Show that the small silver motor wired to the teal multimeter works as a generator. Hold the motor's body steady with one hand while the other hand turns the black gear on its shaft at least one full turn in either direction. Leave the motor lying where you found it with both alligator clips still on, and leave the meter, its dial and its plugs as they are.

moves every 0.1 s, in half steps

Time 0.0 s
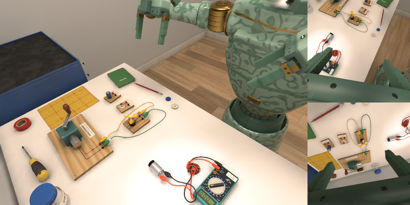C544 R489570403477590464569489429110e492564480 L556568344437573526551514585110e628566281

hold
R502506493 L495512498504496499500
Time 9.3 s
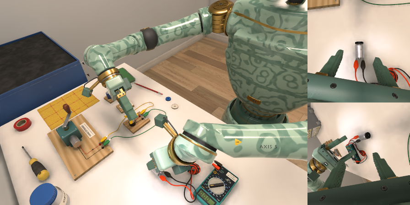C544 R476604342545567441471574561060e486582438 L494621317461588529584521549066e588570303

L497502499514466486500
L498500501513468489500
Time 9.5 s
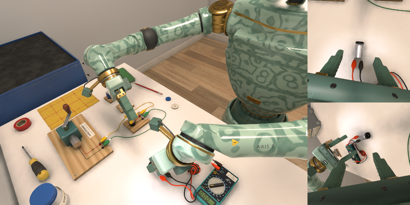C544 R476604342545567441471574561060e486582438 L494621317463588528578514561066e587570304

L500500500509482495500
hold
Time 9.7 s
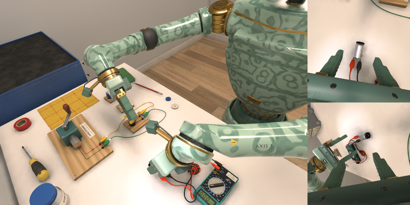C544 R476604343545567441471574561060e486582438 L494621317463588529573509567066e587570305

L500498500500500500500
hold
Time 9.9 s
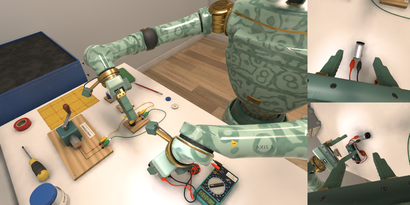C544 R476604342545567441471574561060e486582438 L494621316463588529573509567066e587570305

hold
L499510503500500500490
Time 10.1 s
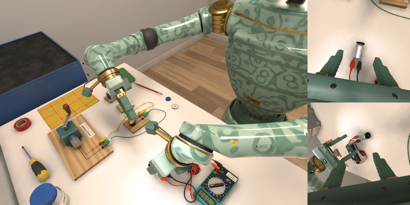C544 R476604343545567441471574561060e486582438 L494621317463588529573509567066e587570305

L494522507500500500479
L490540512
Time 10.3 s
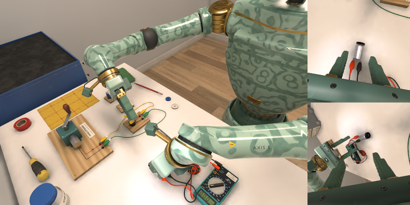C544 R476604342545567441471574561060e486582438 L493624317463588529573509567045e586571306

L486554514498502501500
L489552511
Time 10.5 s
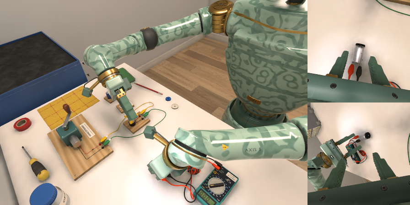C544 R476604343545567441471574561060e486582438 L491630318463588529574509567045e584575308

L493542509
L496528506
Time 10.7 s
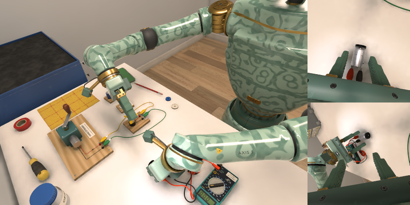C544 R476604342545567441471574561060e486582438 L490635319463588529574509567045e583578310

L497516503
L498508501
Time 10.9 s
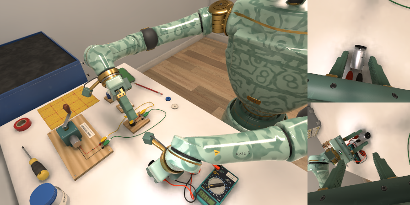C544 R476604342545567441471574561060e486582438 L490637320463588529574509567045e582579312

hold
L501498502
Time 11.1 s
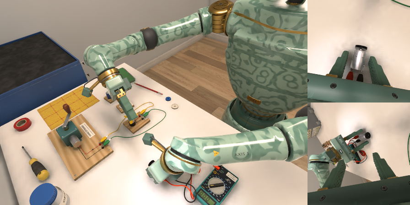C544 R476604342545567441471574561060e486582438 L490637320463588529574509567045e582579312

L501496502500500500479
hold
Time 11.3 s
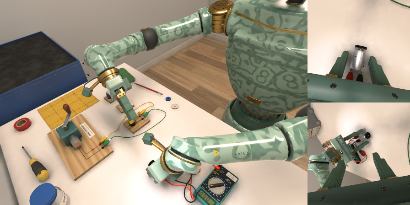C544 R476604343545567441471574561060e486582438 L490637320463588529574509567041e582579312

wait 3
L501498502500500500495
hold
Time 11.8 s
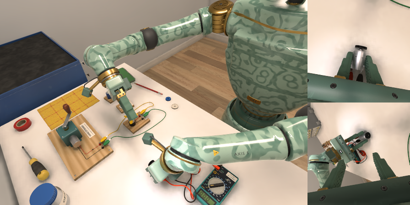C544 R476604342545567441471574561060e486582438 L490637320463588529574509567027e582579312

hold
L502498499
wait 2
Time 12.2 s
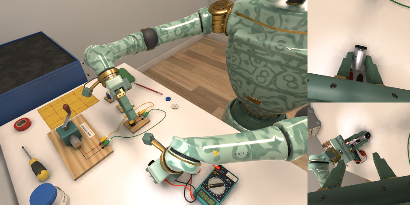C544 R476604342545567441471574561060e486582438 L490637320463588529574509567027e582579312

L501490502503500503500
L501480504509502507500
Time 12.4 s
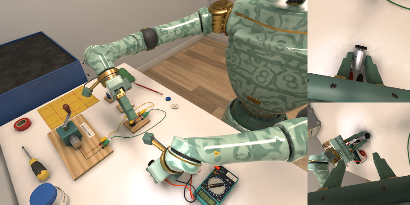C544 R476604343545567441471574561060e486582438 L490636320462587530574509567027e582579311

L504476505516502513500e525500469
R502498499500500500492 L504478505521502520500e532508462
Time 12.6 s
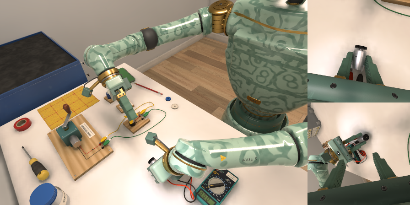C544 R476604342545567441471574561060e486582438 L490634320457583536574509567027e584579308

R505502496 L502480506524504523500
R509510490 L503482507526504522500
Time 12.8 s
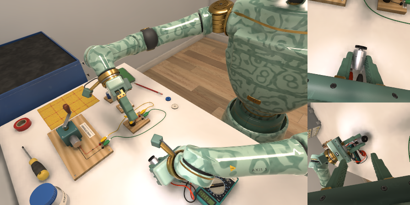C544 R477604342545567441471574561052e486582437 L490632321451575544574509566027e588581305

R515520483 L503486507526504522500
R520526475 L503486507526502524500
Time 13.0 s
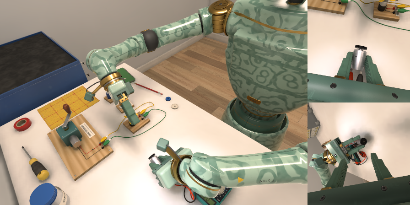C544 R479607340545567441471574561052e487584436 L490630322446566552574509566027e591585303

R525534469 L502488506526502524500
R528538466 L502488506526504524500
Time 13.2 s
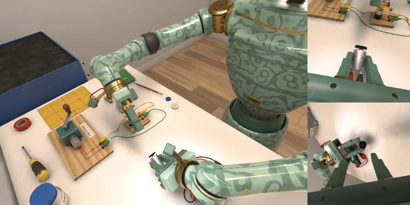C544 R481610337545567441471574561052e487586434 L490629322441558557574509567027e594590301

R526536467 L502488506526504522500
R522530472 L504488505523502521500e511546511
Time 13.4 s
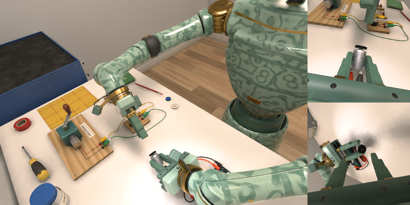C544 R484615332545567441471574561052e488588431 L490628323437545564574509567027e595594302

R516522481 L503490503517502517500e508540514
R510514488 L501494504513502512500e502530512
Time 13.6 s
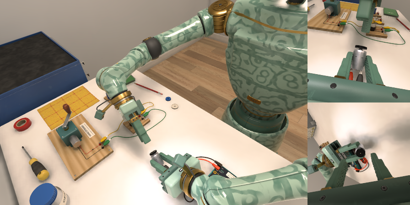C544 R486617330545567441471574561052e489590430 L491627323435537567574510566027e597599304

R505506496 L501498502507500506500
R502500499
